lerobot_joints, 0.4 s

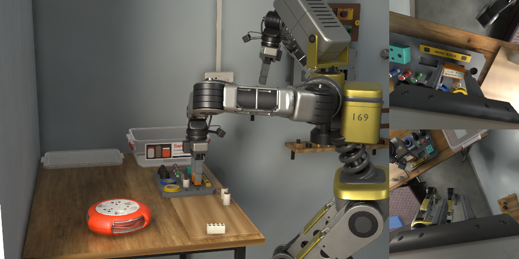R joints 127 57 -77 131 127 -103 66, 269 -181 323, 16 5 -99, 26 -96 0, 30. L joints 97 29 -111 102 -88 71 -80, 425 98 45, 1 0 -100, -48 88 0, 49. Torso joints 316. Base. Camera -58 1747 594, 28 -93 -23, -96 -29 1
{"right_j1.pos": 126.9, "right_j2.pos": 56.5, "right_j3.pos": -77.2, "right_j4.pos": 130.5, "right_j5.pos": 126.5, "right_j6.pos": -102.9, "right_j7.pos": 66.0, "right_grip.pos": 27, "left_j1.pos": 97.1, "left_j2.pos": 29.2, "left_j3.pos": -111.4, "left_j4.pos": 102.1, "left_j5.pos": -87.8, "left_j6.pos": 71.1, "left_j7.pos": -79.8, "left_grip.pos": 45, "t1.pos": 315.6, "forward.pos": 0.0, "left.pos": 0.0, "turn_left.pos": 0.0}

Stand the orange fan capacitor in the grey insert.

{"right_j1.pos": 126.9, "right_j2.pos": 56.5, "right_j3.pos": -77.2, "right_j4.pos": 130.5, "right_j5.pos": 126.5, "right_j6.pos": -102.9, "right_j7.pos": 66.0, "right_grip.pos": 27, "left_j1.pos": 96.8, "left_j2.pos": 28.9, "left_j3.pos": -111.5, "left_j4.pos": 101.9, "left_j5.pos": -87.9, "left_j6.pos": 70.9, "left_j7.pos": -79.7, "left_grip.pos": 43, "t1.pos": 315.6, "forward.pos": -0.2, "left.pos": 0.0, "turn_left.pos": 0.0}
